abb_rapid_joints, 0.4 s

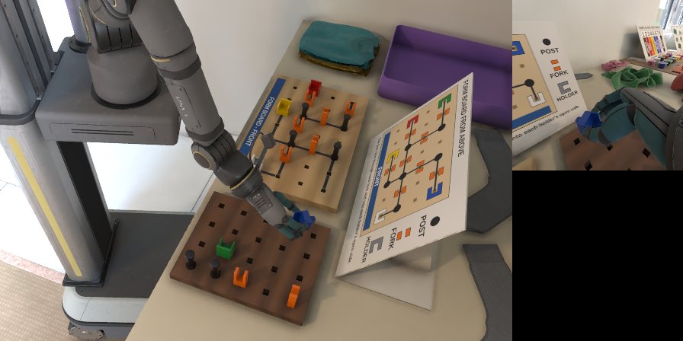R joints 65 41 17 127 -17 -38 54, 427 -271 866, 69 21 -69, 25 -97 -4, 25, tips 13 20 104, 18 57 105, 3 58 106. Torso joints 578. Base. Camera 304 -762 1573, 4 65 -76, 100 0 6
MoveAbsJ [64.6,40.9,17.2,127.2,-16.6,-38.5,54.2], vmax, fine, tool0;
g_MoveTo 25.0;
Set_thumb [12.9,19.9,104.2];
Set_index [18.1,57.2,105.2];
Set_middle [3.2,57.9,105.6];
Set_torso [578.4];
Set_base [0.0,0.0,0.0];

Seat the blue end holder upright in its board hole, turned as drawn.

MoveAbsJ [59.3,31.3,16.3,125.8,-16.4,-21.2,48.9], vmax, fine, tool0;
g_MoveTo 10.0;
Set_thumb [13.9,36.0,99.7];
Set_index [17.6,46.6,102.4];
Set_middle [3.4,51.4,103.7];
Set_base [-0.1,0.0,0.0];
